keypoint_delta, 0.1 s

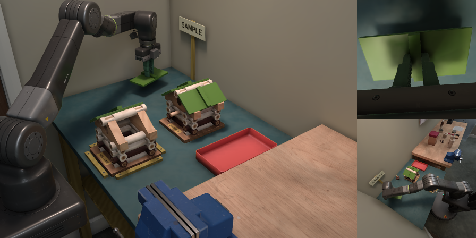R -131 667 1456, 0 100 1, 61 0 79, 15. Base. Camera 743, -1 52 85, 100 1 0

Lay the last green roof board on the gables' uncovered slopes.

R504465465502500518484500494 B500500500
